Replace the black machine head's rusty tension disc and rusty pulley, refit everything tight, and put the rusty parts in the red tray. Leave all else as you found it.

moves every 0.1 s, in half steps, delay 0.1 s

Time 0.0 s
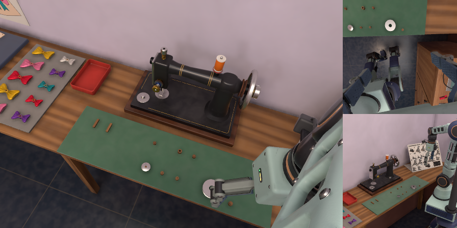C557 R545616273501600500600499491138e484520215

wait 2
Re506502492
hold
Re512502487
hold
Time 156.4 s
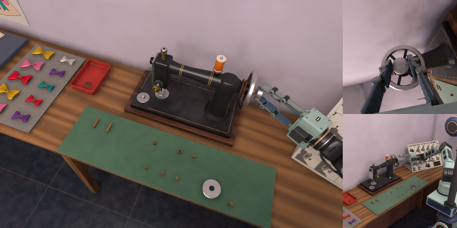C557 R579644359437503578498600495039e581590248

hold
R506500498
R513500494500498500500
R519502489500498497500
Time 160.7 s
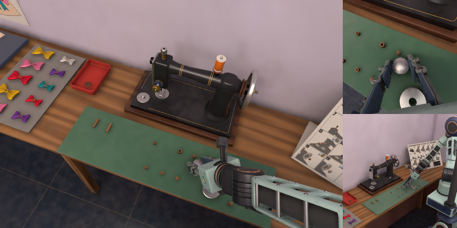C557 R533683319481585550593500537039e565552236

hold
hold
hold
R500492500
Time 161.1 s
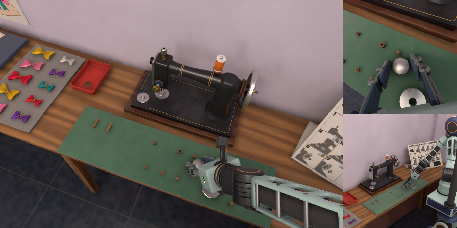C557 R533683319481585550593500537049e565552236

R502482499498502501500
R508472501497504505500
R518464505496506511500
R530460511496510517500
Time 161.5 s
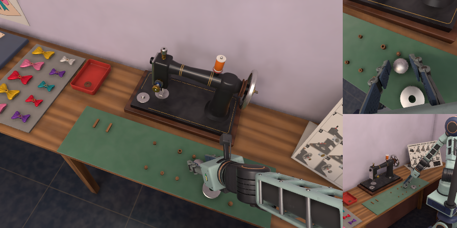C557 R535677319479585549594504534049e558545236

R540458513493512522500
R549464516492516528500
R553470518491518529500
R556474515491518529500
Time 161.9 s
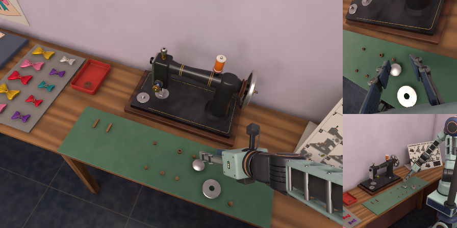C557 R545669322468582547594524522049e551540240

R557472517492518531500
R556474515492518531500
R557474517491518529500
R555474518491518529500
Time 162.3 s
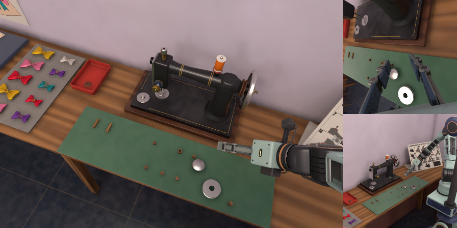C557 R557663325456576547588547507049e555545242

R557474517491518532500
R556474515492518531500
R557472517492520531500
R551474519492520531500
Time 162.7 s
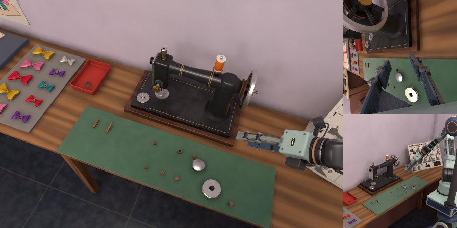C557 R570657329445568549574566491049e562552245

R548476522492518531503
R539480527492518531500
R529482530491518529497
R520484533491518529500
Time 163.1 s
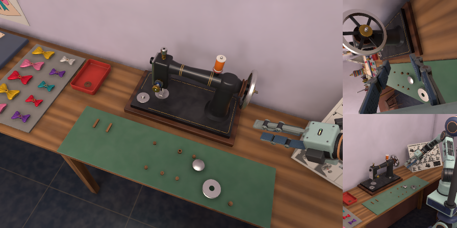C557 R579652334438558553555580477049e569562248

R513486536492518531496
R512488538492520531500
R510488539492520531500
R510488539492518531500
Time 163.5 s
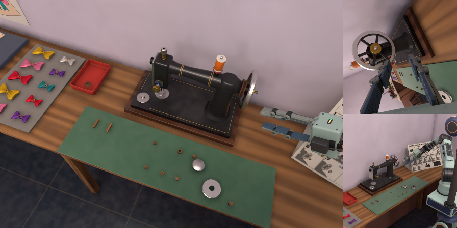C557 R582649342433546559531588465045e572570251

R510488539492518531497
R511488540491520529500
R510486539491520529500
R506488537492518528500
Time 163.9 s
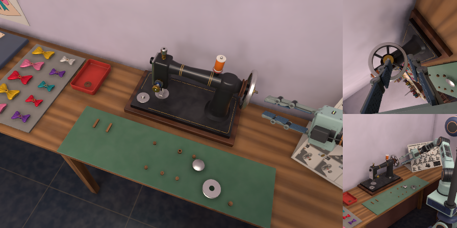C557 R584646351433535565504590456042e574577254

R499490535494516527500
R491492532494512521500
R484494524496510514503
R482496516498506507500
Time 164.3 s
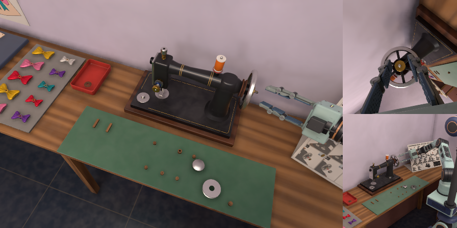C557 R582644358434527570486587453042e575580256

R484498509500502503500
R488500505500500500495
R496500501500500500500
hold
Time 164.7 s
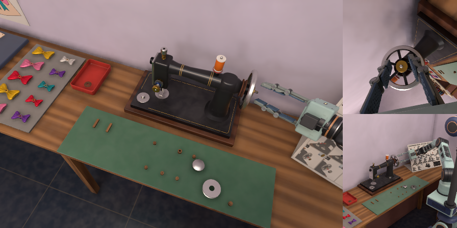C557 R580644359434527571484587453040e574578256

hold
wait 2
R494500502
R490502504
R486500505
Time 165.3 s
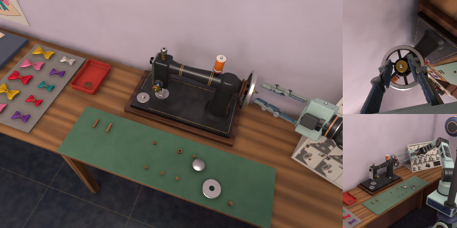C557 R579644359434527571484587453040e574578256

R486500505
R486500505
R490500504
R494500502
